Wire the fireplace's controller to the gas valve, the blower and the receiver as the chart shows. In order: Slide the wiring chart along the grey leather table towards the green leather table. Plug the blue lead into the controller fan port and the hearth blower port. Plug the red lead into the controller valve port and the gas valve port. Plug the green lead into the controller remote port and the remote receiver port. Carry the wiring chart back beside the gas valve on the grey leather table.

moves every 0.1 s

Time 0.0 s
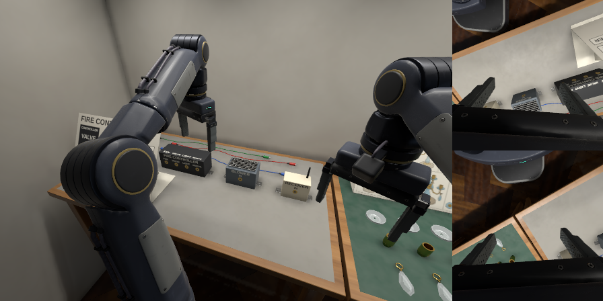C532 R558575310500600500429500570110e562543236 L480572372500600500429500570110e461543302 E545532

R500499498 L500499498
E490505
E466518
R500500499 L500499499 E433536
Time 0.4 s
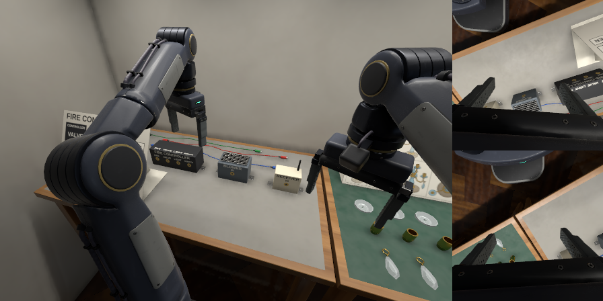C535 R552574314500600500423500564110e561542241 L468571370500600500423500564110e456542299 E540535

E401553
E379564
E372567
E381562
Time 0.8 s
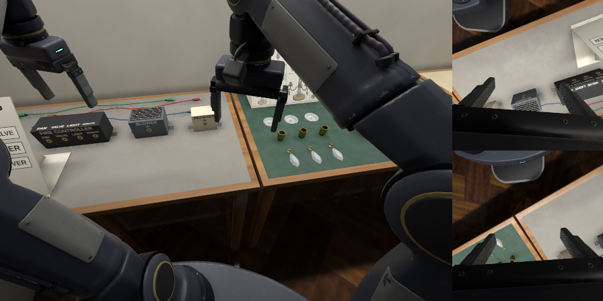C550 R503568331500600500402500519110e546536271 L403565340500600500402500519110e426536271 E511550

E406549
E443531
hold
hold
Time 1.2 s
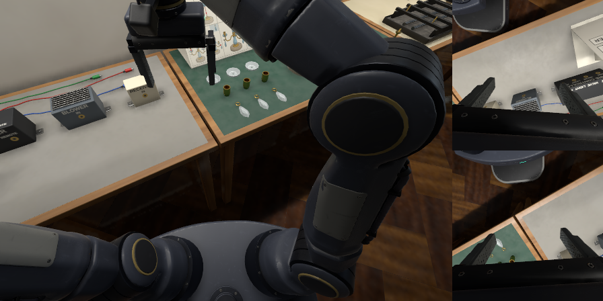C558 R477566331500600500400500494110e534533284 L378562313500600500400500494110e418533253 E496558

hold
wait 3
R501499499
R501496499 L501496499
R501492499e500493500 L501492499e500493500
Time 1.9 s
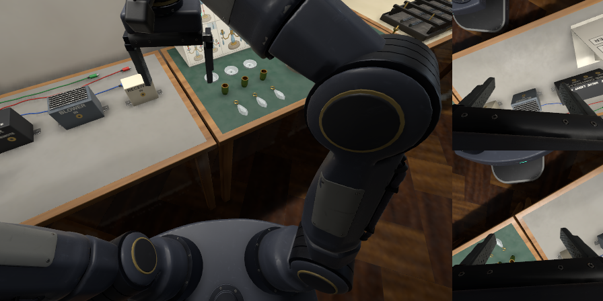C558 R477565330500600500400500493110e534533284 L378562313500600500400500493110e418533253 E496558

R501487499e501486500 L502487499e500486499
R501483499e501481500 L502482499e500481499
R502479499e500480500 L501478499e500480501
R501475499e498480500 L501475499e500480502
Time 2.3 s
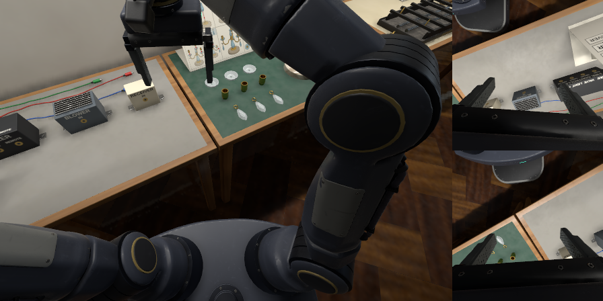C558 R477565330500600500400500493110e534533284 L378562313500600500400500493110e418533253 E496558

R501473499e498480501 L501473499e499480502
R501477499e499480501 L501477499e500479501
R501480499e500479500 L501479499e500479500
R501478499e499479500 L501477499e500479500
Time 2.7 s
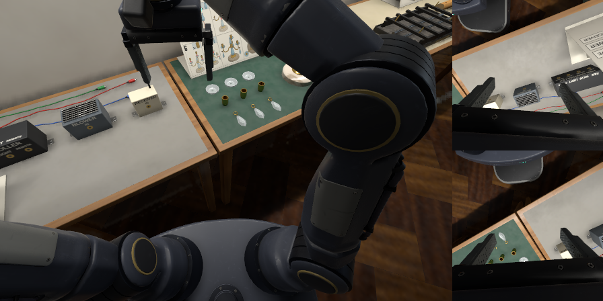C558 R477564330500600500400500493110e533533284 L378561313500600500400500493110e418533253 E496558

R502479499e500480500 L501479498e500480500
R501478499e500480500 L502478499e500480500
R501480499e500480500 L501479499e500480500
R501480499e500480500 L501479499e500480500
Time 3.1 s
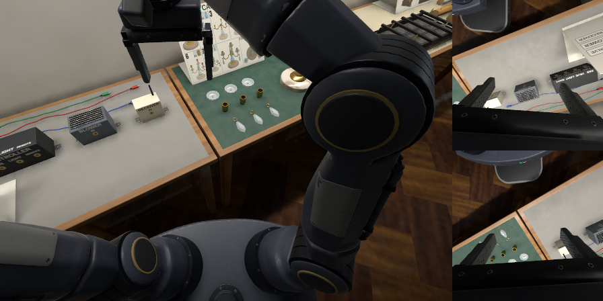C558 R477564330500600500400500493110e533534284 L378560313500600500400500493110e418533253 E496558

R502480499e501480500 L501480499e500480500
R502479499e500480500 L501479499e500480500
R501478499e500479500 L502478499e500479500
R501479498e500479500 L502478499e500479500
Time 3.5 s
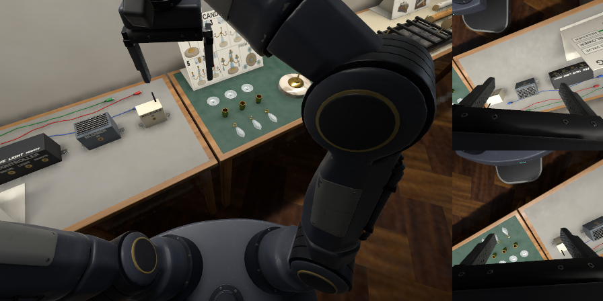C558 R477564330500600500400500493110e533533284 L378560313500600500400500493110e418533253 E496558

R501480499e500480500 L501479499e500480500
R501478499e500480500 L501478499e500479501
R501478499e500479500 L501478499e500479500
R502479499e500479500 L502478499e500479500
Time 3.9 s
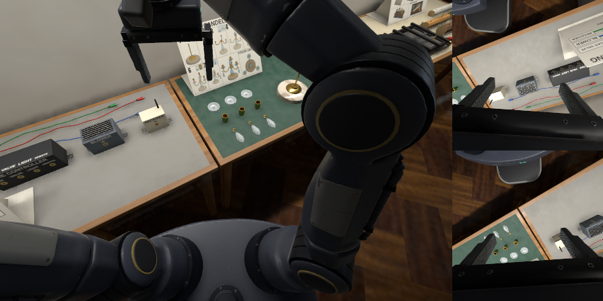C558 R477564330500600500400500493110e533534284 L378560313500600500400500493110e418533253 E496558

R502479499e500479500 L501479498e500479500
R501479498e500479500 L501479499e500479500
R501482498e501479499 L501482499e501479499
R501486499e503479499 L502485499e501480497
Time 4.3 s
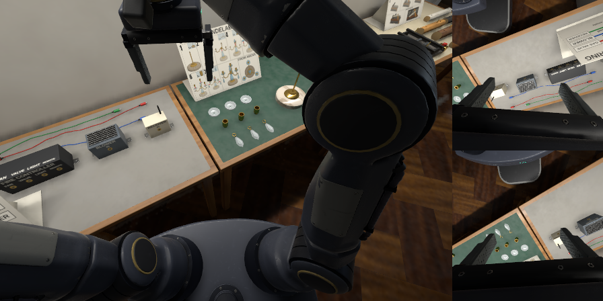C558 R477565330500600500400500493110e534533284 L378561313500600500400500493110e418533253 E496558

R502492499e502487500 L502491498e500488498
R502496499
L501498499
R501498499
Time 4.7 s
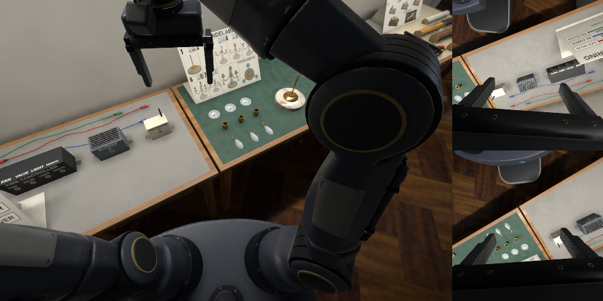C558 R477566330500600500400500493110e534533284 L378562313500600500400500493110e418533253 E496558

hold
hold
hold
B501504502
B503512506
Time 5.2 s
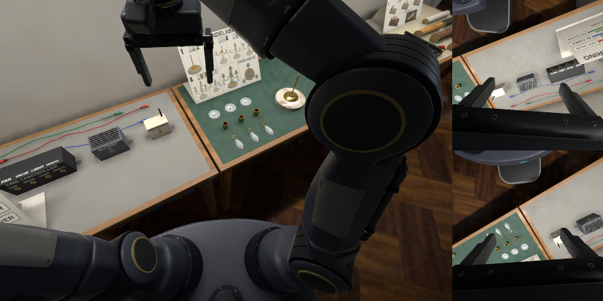C558 R477566330500600500400500493110e534533284 L378562313500600500400500493110e418533253 E496558

B504521511
B506529515
B508537519
B509544523
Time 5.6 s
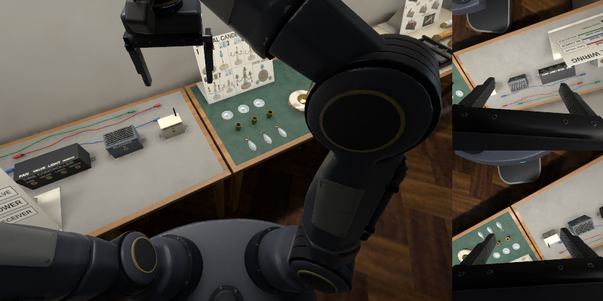C558 R477566331500600500400500493110e531533285 L378562313500600500400500493110e415533253 E496558

B510550526
B511556530
B511560532
B512563533
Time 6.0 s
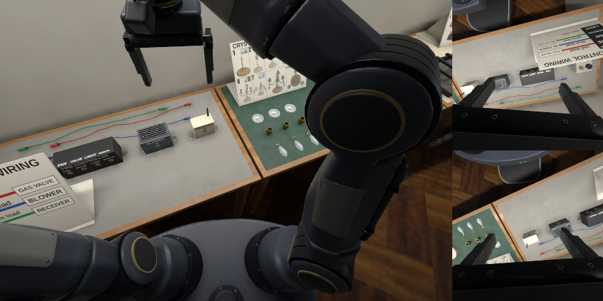C558 R477566330500600500400500493110e534533284 L378562313500600500400500493110e418533252 E496558

B513566534
B513567535
B512567535
B513568536
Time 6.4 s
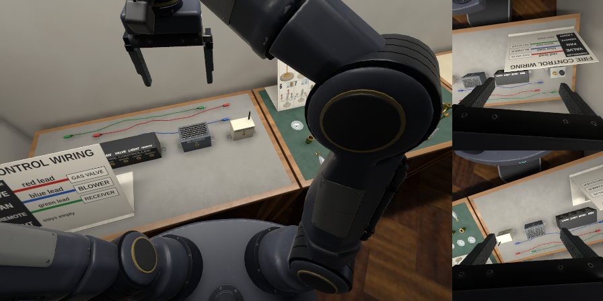C558 R477566330500600500400500493110e530533285 L378562313500600500400500493110e414533252 E496558

B513566535
B512564534
B511558530
B511554528
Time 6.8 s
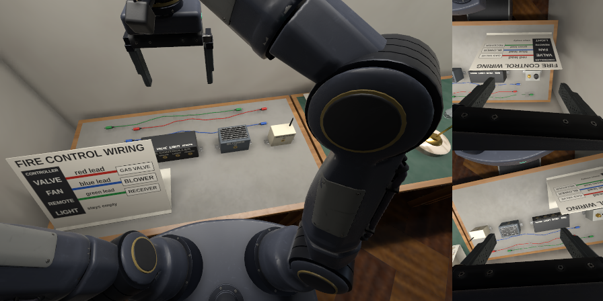C558 R477566330500600500400500493110e535533284 L378562313500600500400500493110e419533252 E496558

B510548525
B508541522
B507534518
B505526514
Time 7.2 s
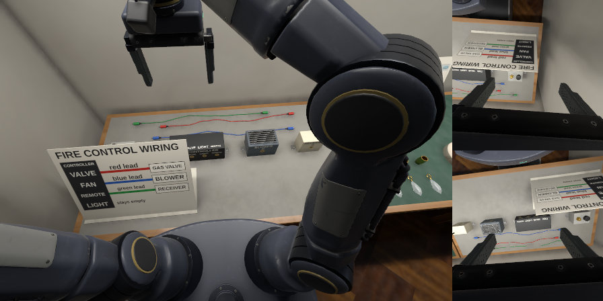C558 R477566330500600500400500493110e535533284 L378562313500600500400500493110e419533252 E496558

B504519510
B502510505
hold
hold
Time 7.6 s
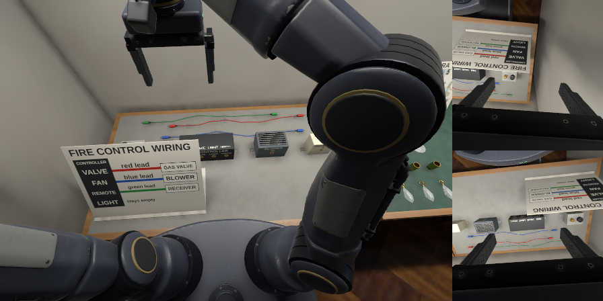C558 R477566330500600500400500493110e535533284 L379562313500600500400500493110e419533252 E496558

hold
hold
hold
hold
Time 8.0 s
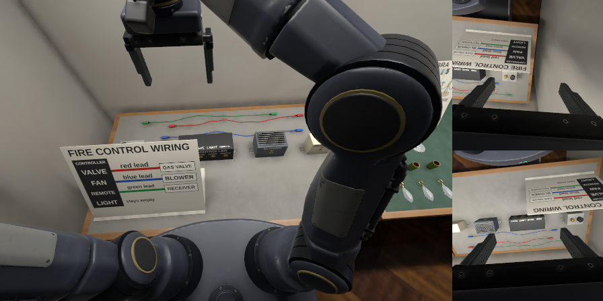C558 R477566330500600500400500493110e534533284 L378562313500600500400500493110e418533253 E496558

hold
R496506500500495503460 L504510508500494500460
R489514502500490506460 L507522518500489500460
R485519504499487508460 L509530525500485500460
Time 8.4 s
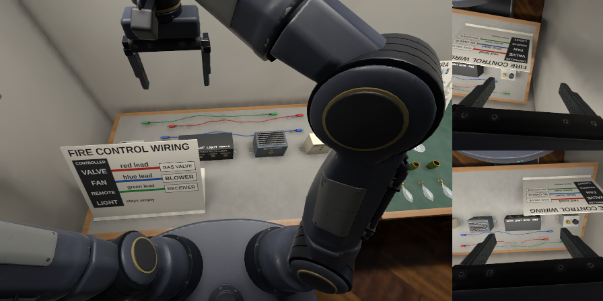C558 R474569331496600500401496486108e535533285 L379567317500600500401500485110e418534254 E496558

R483521503499485509460 L510532527500483500500
R483521503500484509460 L510533528500482500500
R482521502500484510461 L510535529501481500500
R482521503499485510500 L510535529501482500460
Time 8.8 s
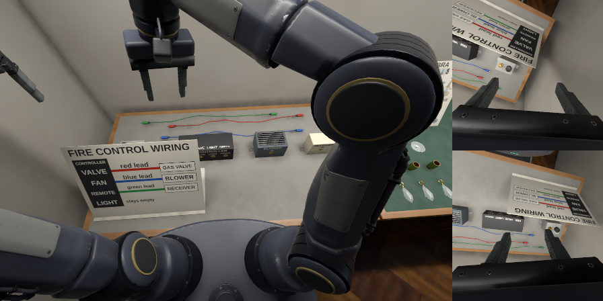C558 R466578333483598496409483463050e537534288 L383582330500600499409500459090e416535260 E496558

R482521503499484509500 L510534528501482501460
R483522503500484509500 L510534529500482501460
R483521502500484510500 L509534529500482500462
R483521502499484510500 L509533528501482500500
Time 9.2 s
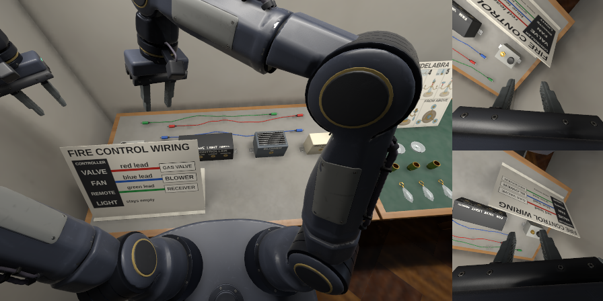C558 R458588334471595489424470443040e537536293 L386598343500600499424499435036e414537270 E496558

R483522503499484509500 L510534528501481500500
R483521502499485509500 L510534528500482500500
R483521502499485510500 L509535529500482500500
R484520502500485510500 L509533529501482500500
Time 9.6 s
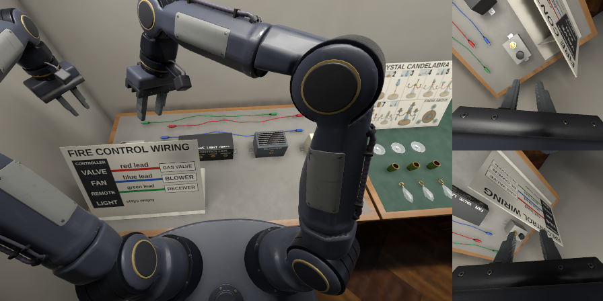C558 R450597336463591481441461429040e535541301 L390612354500600499442499419027e413542282 E496558

R484520502500484509500 L510533528501482501500
R483520502500484509500 L510534528501482501500
R483521502499484509500 L510534530501482500500
R483521502499484510500 L509535529500481500500
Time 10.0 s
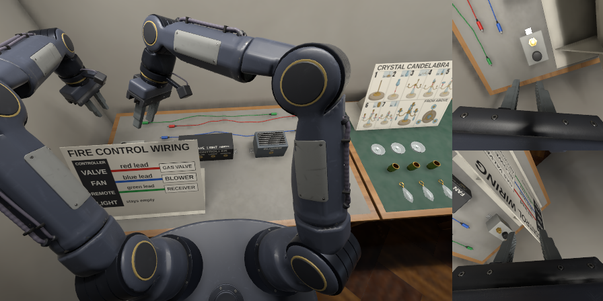C558 R442607337456584469469453417040e531549310 L394629369500600500470500405027e414550296 E496558

R484521502499485510500 L509534528500482500500
R485520502500485509500 L510534529501482500500
R485519501500485509500 L509532527501483501500
R487517500500487508500 L508527523501486501500
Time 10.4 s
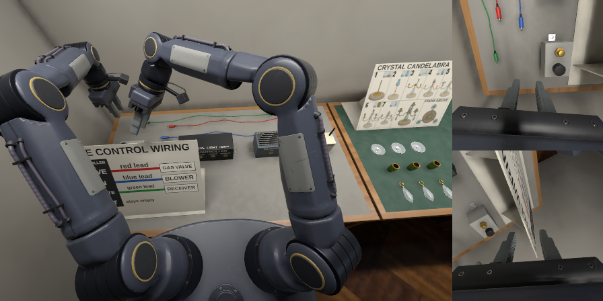C558 R434617338454578457497450413040e525560319 L398645382500600499497499400027e417561309 E496558

R492512501500491505500 L506520516500489500500
R496505500500495503500 L504510508
L502502502501498500500
hold
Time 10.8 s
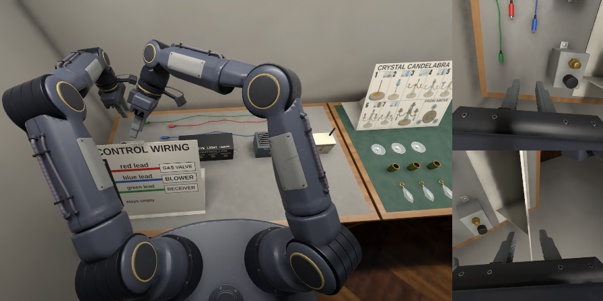C558 R431620339454575453507450414040e523565322 L399651386500600500507500400027e418567314 E496558

hold
R501500499
hold
R502499498 L502498498
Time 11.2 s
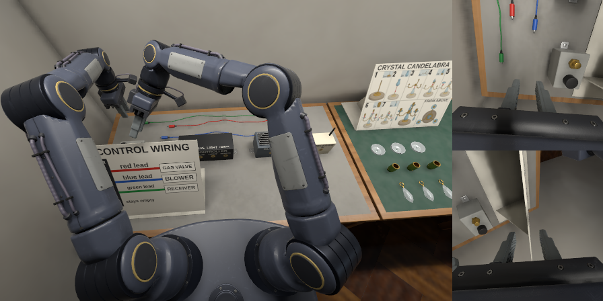C558 R431620339454575453507450414040e523565322 L399650386500600500507500400027e418566314 E496558

hold
hold
hold
R494510492
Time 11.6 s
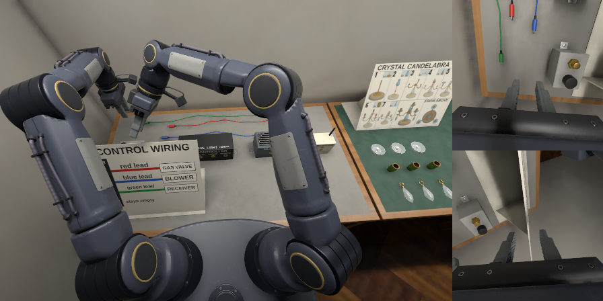C558 R432620338454575453507450414040e523565322 L399650386500600500507500400027e418566314 E496558

R487520486
R485523484
R487521485
R489519486
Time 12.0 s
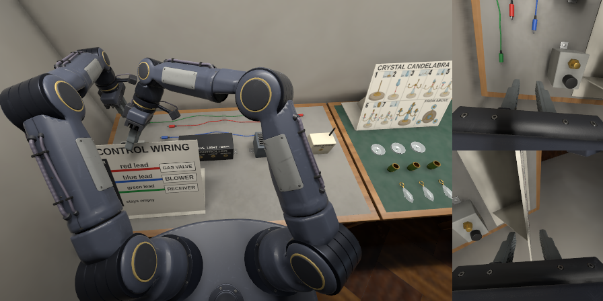C558 R425630333454575453507450414040e519567322 L399650386500600500507500400027e418566314 E496558

R491517488
R495510493
hold
hold
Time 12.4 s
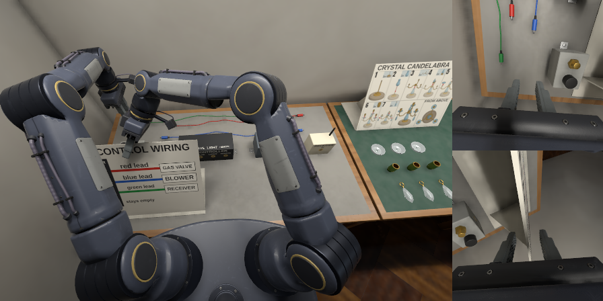C558 R422635330454575453507450414040e517569322 L399650386500600500507500400027e418566314 E496558

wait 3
R502498499
hold
hold
R501499499
hold
R501499499500500500460
hold
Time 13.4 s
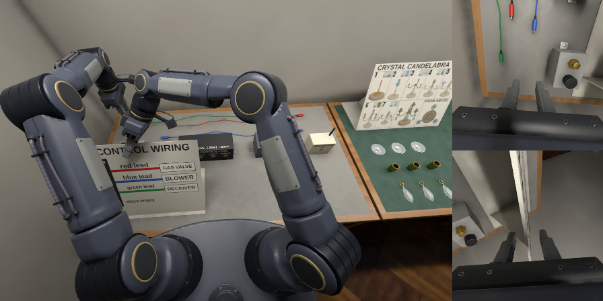C558 R423634330454575453507450414040e517569322 L399650386500600500507500400027e418566314 E496558

hold
hold
hold
hold
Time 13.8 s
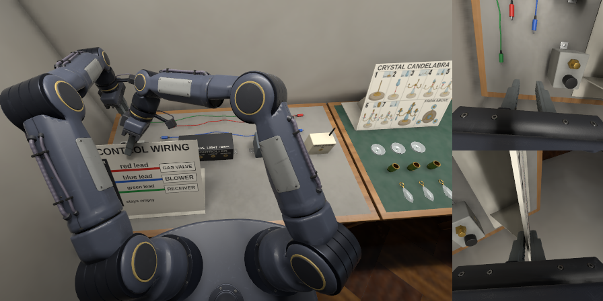C558 R423634330454575453507450414003e517569322 L399650386500600500507500400027e418566314 E496558

hold
hold
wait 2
R514493496
R528488493
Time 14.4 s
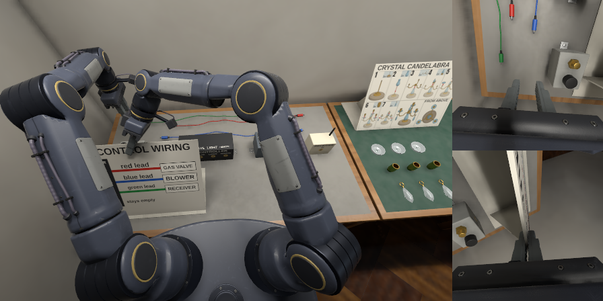C558 R425634329454575453507450414003e519567321 L399650386500600500507500400027e418566314 E496558

R543489495
R553495499
R556498502
R557498502
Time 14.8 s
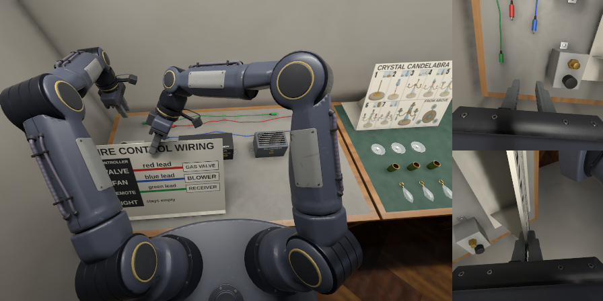C558 R445631329453575453507451413003e537558321 L399650386500600500507500400027e418566314 E496558

R557498502499500500500
R557498502
R556499502
R558499502
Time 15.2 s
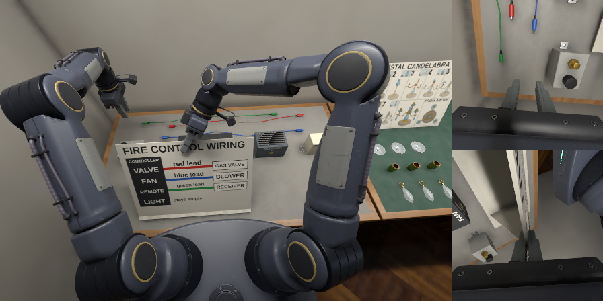C558 R470631330453575453507450413003e555553317 L399650386500600500507500400027e418566314 E496558

R557499502
R556499502
R555499502
R556499502
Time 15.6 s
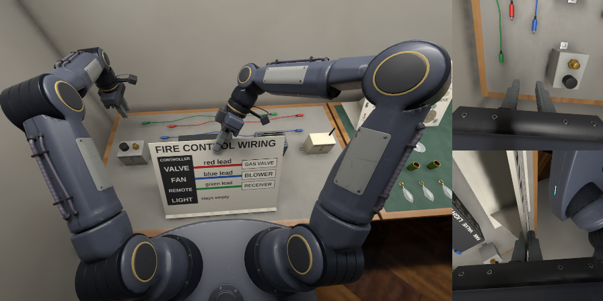C558 R494631331453575453507450414003e570549309 L399650386500600500507500400027e418566314 E496558

R556499502e521494482
R556499502
R557498502499502500500
R556499500499503500500
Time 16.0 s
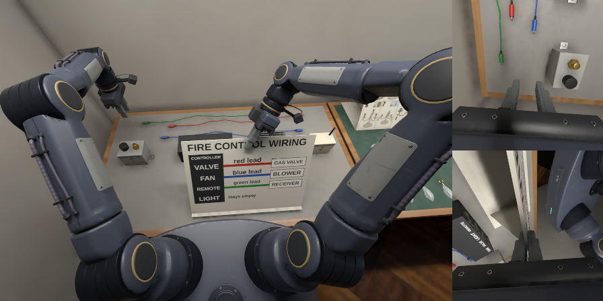C558 R519631333452575453506450414003e579547301 L399650386500600500507500400027e418566314 E496558

R555499498500507499500
R553499495500511499500
R553499492499515500500
R553499489499517500500
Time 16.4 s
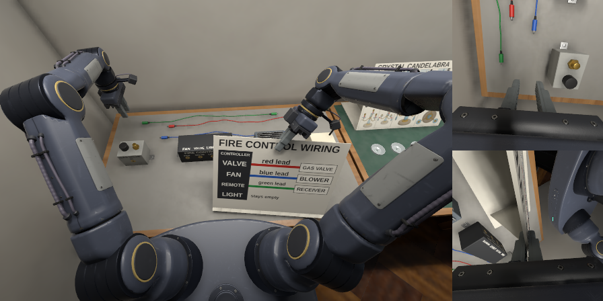C558 R543631331445575462492450414003e586543289 L399650386500600500507500400027e417566314 E496558

R551499484499517499500
R551499480499517499500
R550499479499516500500
R549499479500516500500
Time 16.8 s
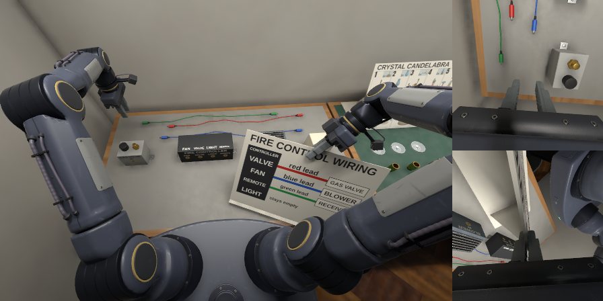C558 R562631325438575476472450418003e588539276 L399650386500600500507500400027e417566314 E496558

R549499480499517499500
R549499481499517499500
R552499482499517500500
R552499483499518500500
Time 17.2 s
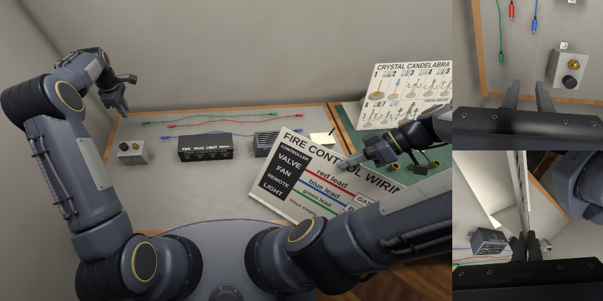C558 R587631316434575495450450429003e588538270 L399650386500600500507500400027e417566314 E496558

R553500485499519500500
R552499487499518500500
R553499489499519500500
R552499492500519499500
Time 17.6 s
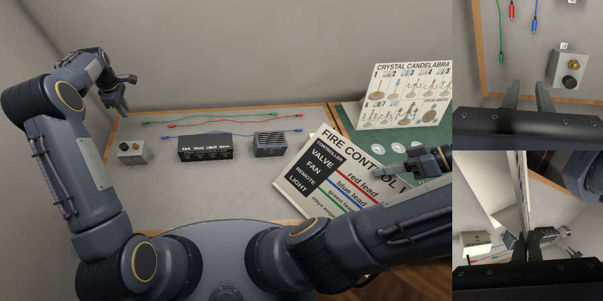C558 R610631311435574513432450447003e593542271 L399650386500600500507500400027e417566314 E496558

R551499493500519499500
R551499495499519500500
R550500498499519500500
R548500501500518500500
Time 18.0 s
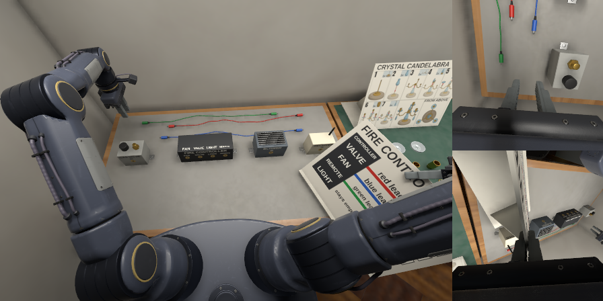C558 R633631309442575532419450469003e601548272 L399650386500600500507500400027e417566314 E496558

R548500505500518500500
R543501508499517500500
R533505508500514500500
R520508505500509500500
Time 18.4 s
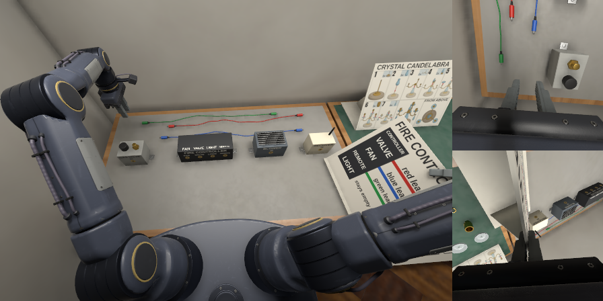C558 R652633312452575545414450491003e609556274 L399650386500600500507500400027e417566314 E496558

R508505502500504501500
hold
R499499500
hold
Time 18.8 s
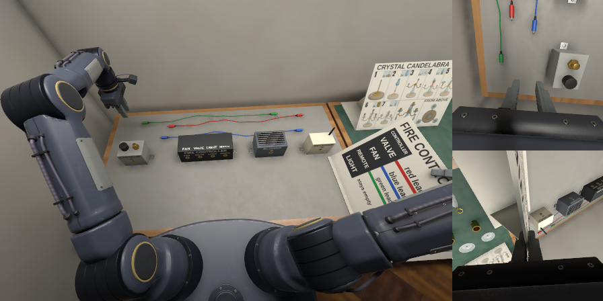C558 R654634313453575547414450494003e611558274 L399650386500600500507500400027e417566314 E496558

R499500500500500500524
hold
R499499499
hold
